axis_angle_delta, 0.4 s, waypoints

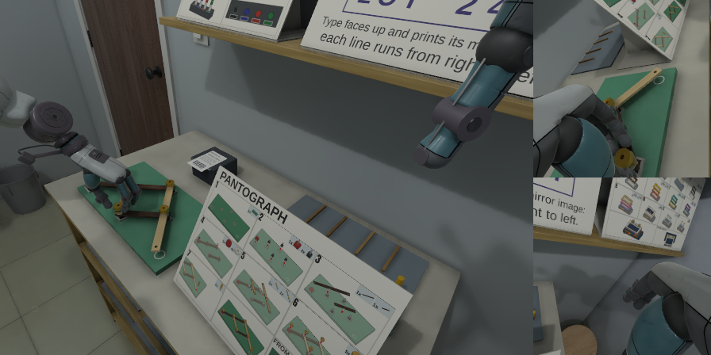R 590 -98 522, 0 -1 -100, 87 -50 0, 119, tips 21 -14 152, 30 130 154, 6 130 155. L 355 580 69, 0 0 -100, -82 57 0, 28, tips 22 -34 154, 33 -82 154, 9 -82 155. Base. Camera 334 -136 609, 48 66 -58, 83 -56 6

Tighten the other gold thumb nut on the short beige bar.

right position: 0.0 -0.1 0.0; thumb: 0.0 0.0 0.0
left position: 0.0 0.0 0.0; rotation: 0.49 -0.63 -0.61 0.1; gripper: 1.6; thumb: 0.0 -0.7 0.0; index: 0.0 0.7 0.0; middle: 0.0 0.3 -0.1
base: 0.0 0.0 0.0
